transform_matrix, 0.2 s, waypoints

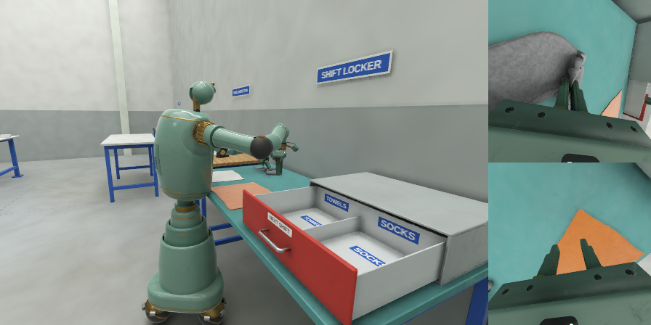R 430 -334 962, 0 0 -100, -73 -69 0, 40. L 652 113 853, 13 -70 -70, -31 -70 64, 6. Base. Camera -241 -1339 1265, 41 89 -21, 91 -42 1
right matrix: 0.686 -0.728 0.003 0.430 -0.728 -0.686 -0.003 -0.334 0.004 0.000 -1.000 0.962; gripper: 0.040
left matrix: 0.942 -0.312 0.127 0.652 -0.137 -0.699 -0.702 0.113 0.307 0.643 -0.701 0.853; gripper: 0.006
base: 0.000 0.000 0.000

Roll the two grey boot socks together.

right matrix: 0.685 -0.728 0.017 0.430 -0.728 -0.686 -0.011 -0.334 0.020 -0.004 -1.000 0.963
left matrix: 0.943 -0.310 0.123 0.652 -0.140 -0.703 -0.698 0.113 0.303 0.640 -0.706 0.853; gripper: 0.044
